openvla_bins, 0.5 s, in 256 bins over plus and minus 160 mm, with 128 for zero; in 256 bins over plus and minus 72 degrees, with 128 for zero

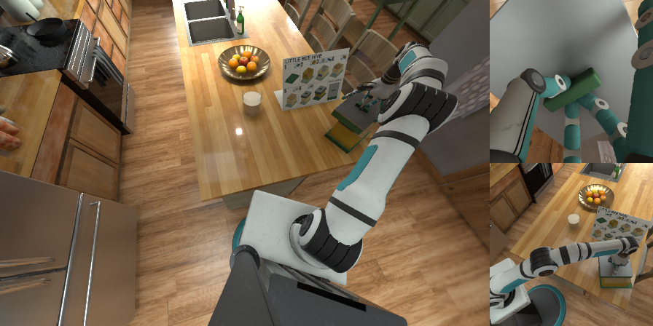R 591 -283 814, -1 41 91, 77 -58 27, 13, tips 0 -15 146, 96 -31 142, 8 12 146, -7 12 146, -89 -29 145. Base. Camera 860, 0 -42 -91

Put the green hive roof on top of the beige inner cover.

158 143 142 129 127 127 17 128 128 128 128 128 128 130 128 129 127 128 128 128 128 128 128 128 128
